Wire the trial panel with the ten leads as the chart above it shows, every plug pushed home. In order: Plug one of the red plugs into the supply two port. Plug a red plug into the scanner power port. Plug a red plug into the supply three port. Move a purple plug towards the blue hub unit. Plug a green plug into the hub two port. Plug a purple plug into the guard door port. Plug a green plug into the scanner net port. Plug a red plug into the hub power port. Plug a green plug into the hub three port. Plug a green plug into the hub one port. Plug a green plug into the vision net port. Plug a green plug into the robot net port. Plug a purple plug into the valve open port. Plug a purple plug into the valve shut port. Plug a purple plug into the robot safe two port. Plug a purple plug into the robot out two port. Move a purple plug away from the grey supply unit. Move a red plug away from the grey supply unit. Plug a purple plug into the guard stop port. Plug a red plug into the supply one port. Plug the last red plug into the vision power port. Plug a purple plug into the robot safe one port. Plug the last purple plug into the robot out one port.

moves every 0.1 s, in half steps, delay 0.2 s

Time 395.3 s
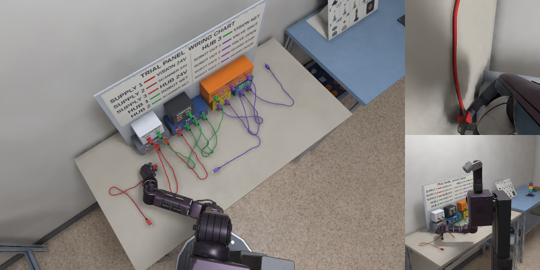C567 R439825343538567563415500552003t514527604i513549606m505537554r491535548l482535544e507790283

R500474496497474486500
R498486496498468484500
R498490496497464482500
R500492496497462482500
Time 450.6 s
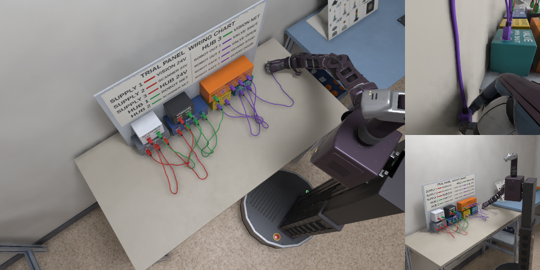C567 R589829489463567564414500450002t513529604i513551605m506537556r492534551l482533546e645752430

R502464495m500501498r500501498
R502444488
R507426474500498500500
R512418454
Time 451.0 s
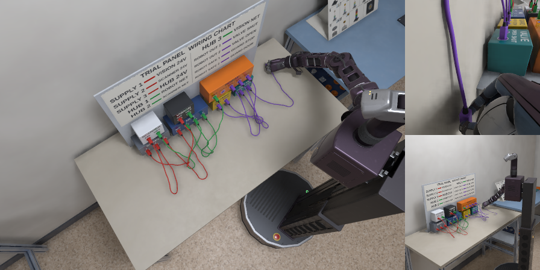C567 R590825488463567564414501450002t513529604i513551605m506537554r492534548l482534544e651746433

R516412433501496502500
R515412420499496503500t501510497i501489497r500501499l500501499
R510416414498494501500
R499420412498494501500
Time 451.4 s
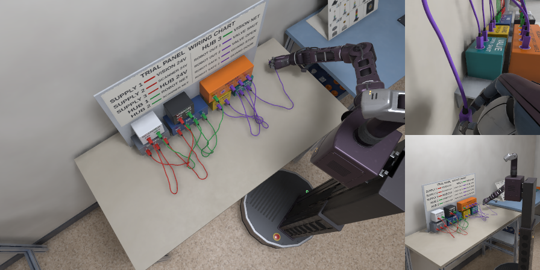C567 R592809479462567564414501449002t513529604i513551605m506538553r492535548l482534544e669732433

R482428408
R470430404499496503500
R463434403498494501500
R458436403
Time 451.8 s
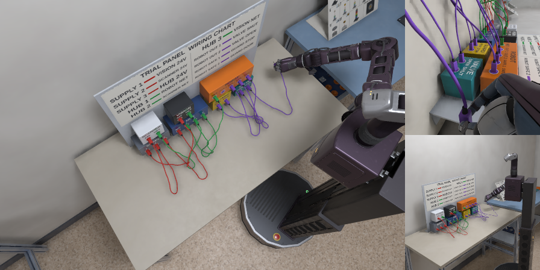C567 R592795464460567563415500447002t513529604i513551605m506538553r492535547l482535543e678725430

R453440405500494500500
R447448407
R432464413499494503500
R420480416e440548522
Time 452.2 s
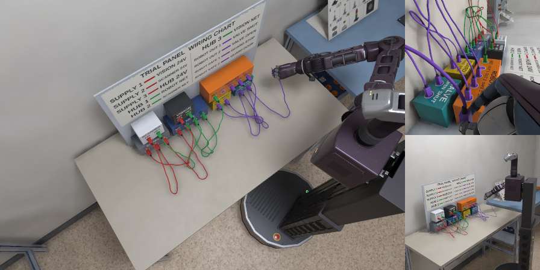C567 R583781443458567561417500444002t513529604i513551605m506538553r492535547l482535543e679723429

R410490418498496501500
R407494419500496500500
R405496422501494502500
R405502426
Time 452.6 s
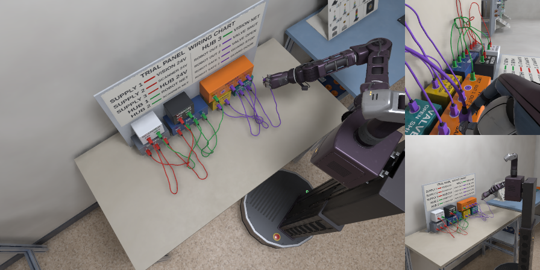C567 R570777429456567560419499442002t513529604i513551605m506538553r492535547l482535543e670730433

R402514441500496500500
R400528457500496500500
R406542476500496500500
R416550491499496503500
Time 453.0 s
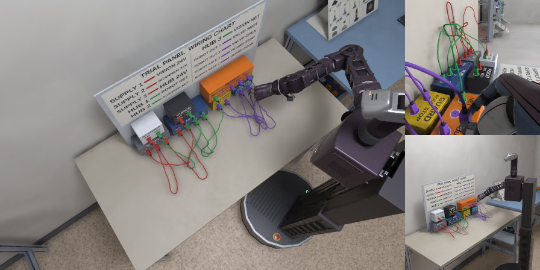C567 R549779414454567558421498439002t513529604i513551605m506538553r492535547l482535543e643744434

R438554506
R460552514500498500500
R478542515
R488528513
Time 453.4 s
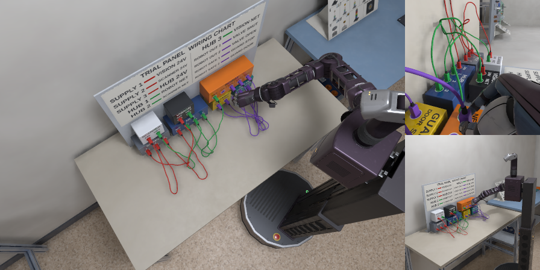C567 R535787413453567557422498438002t513529604i513551605m506538553r492535547l482535543e633750431

hold
R500504500
hold
hold
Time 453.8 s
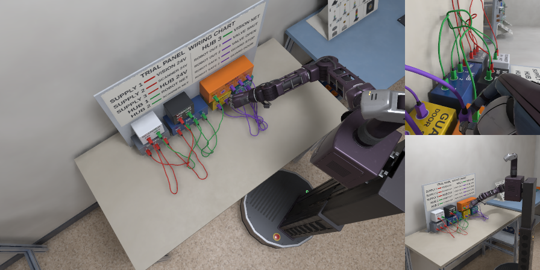C567 R532793415453567557422498437002t513529604i513551605m506538553r492535547l482535543e631752429

hold
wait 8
R492500507497500497500
R485500517493500494500
R480498525491500495500e480472510
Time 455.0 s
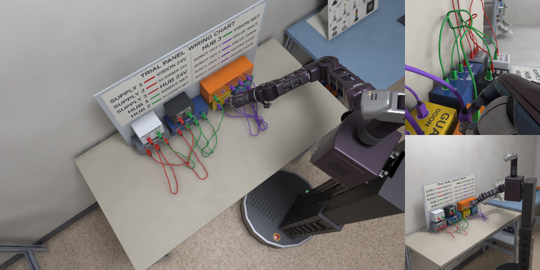C567 R532794416453567557422498437002t513529604i513551605m506538553r492535547l482535543e631752429

R482498525494500496500e482472509
R485498521
R489498515501498497500
R491498510
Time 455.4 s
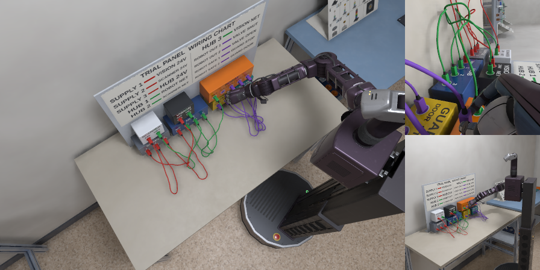C567 R528794420455571554422498438002t513529604i513551605m506538553r492535547l482535543e628748431

R493498505501498497500
R494498502
R496498502502498499500
hold
